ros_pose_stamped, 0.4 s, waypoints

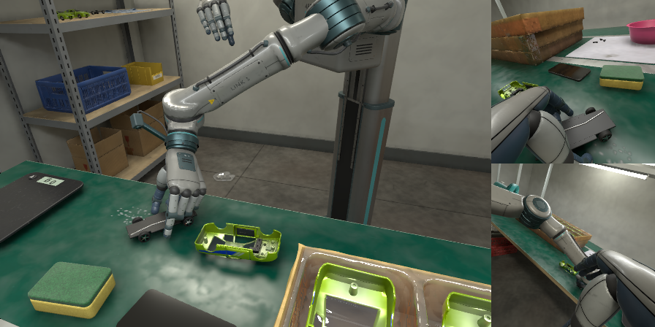R 436 74 282, -16 37 -92, 40 87 28, 93, tips 15 -10 122, 21 103 119, 4 105 123, -13 105 119, -28 101 98. L 710 384 15, 47 5 -88, 10 -99 0, 40, tips 15 -7 122, 15 -88 122, 7 -36 86, -8 -31 78, -18 -32 70. Camera 751 894 392, -34 -81 -48, -91 40 -3
right_pose: {position: {x: 0.4359, y: 0.0738, z: 0.2815}, orientation: {x: -0.187, y: -0.961, z: -0.169, w: 0.116}}
right_gripper: {position: 0.0931}
right_thumb: {thumb_x: 0.0148, thumb_y: -0.0097, thumb_z: 0.1220}
right_index: {index_x: 0.0213, index_y: 0.1034, index_z: 0.1191}
right_middle: {middle_x: 0.0039, middle_y: 0.1051, middle_z: 0.1229}
right_ring: {ring_x: -0.0126, ring_y: 0.1054, ring_z: 0.1195}
right_little: {little_x: -0.0284, little_y: 0.1015, little_z: 0.0984}
left_pose: {position: {x: 0.7101, y: 0.3838, z: 0.0154}, orientation: {x: -0.969, y: -0.049, z: -0.243, w: 0.013}}
left_gripper: {position: 0.0400}
left_thumb: {thumb_x: 0.0147, thumb_y: -0.0068, thumb_z: 0.1216}
left_index: {index_x: 0.0152, index_y: -0.0877, index_z: 0.1221}
left_middle: {middle_x: 0.0067, middle_y: -0.0358, middle_z: 0.0861}
left_ring: {ring_x: -0.0084, ring_y: -0.0314, ring_z: 0.0779}
left_little: {little_x: -0.0179, little_y: -0.0319, little_z: 0.0698}

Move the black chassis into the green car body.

right_pose: {position: {x: 0.4358, y: 0.0737, z: 0.2814}, orientation: {x: -0.187, y: -0.961, z: -0.169, w: 0.116}}
left_pose: {position: {x: 0.7097, y: 0.3836, z: 0.0102}, orientation: {x: -0.969, y: -0.054, z: -0.241, w: 0.017}}
left_gripper: {position: 0.0406}
left_thumb: {thumb_x: 0.0147, thumb_y: -0.0069, thumb_z: 0.1216}
left_index: {index_x: 0.0151, index_y: -0.0885, index_z: 0.1221}
left_middle: {middle_x: 0.0067, middle_y: -0.0355, middle_z: 0.0854}
left_ring: {ring_x: -0.0085, ring_y: -0.0309, ring_z: 0.0771}
left_little: {little_x: -0.0174, little_y: -0.0320, little_z: 0.0703}
